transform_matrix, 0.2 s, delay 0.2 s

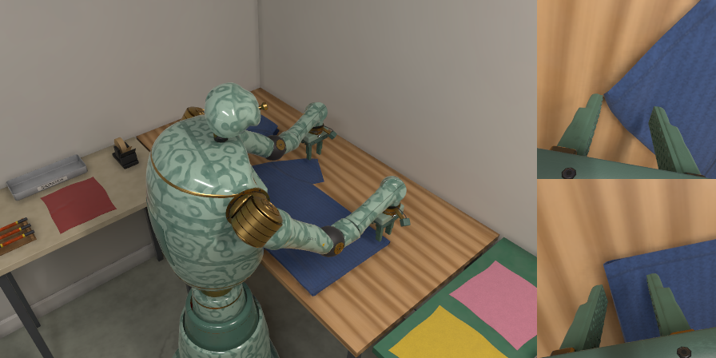R 576 -144 49, 0 0 -100, -97 -24 0, 40. L 586 369 51, 1 0 -100, -97 -24 -1, 47. Base. Camera -252 -1015 1245, 32 70 -64, 91 -42 -2
right matrix: 0.241 -0.971 0.002 0.576 -0.971 -0.241 0.003 -0.144 -0.002 -0.003 -1.000 0.049; gripper: 0.040
left matrix: 0.243 -0.970 0.007 0.586 -0.970 -0.243 0.002 0.369 -0.001 -0.007 -1.000 0.051; gripper: 0.047
base: 0.000 0.000 0.000

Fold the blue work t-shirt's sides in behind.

right matrix: 0.240 -0.971 0.003 0.578 -0.971 -0.240 0.006 -0.145 -0.005 -0.005 -1.000 0.020
left matrix: 0.243 -0.970 0.006 0.590 -0.970 -0.243 0.003 0.371 -0.002 -0.007 -1.000 0.018
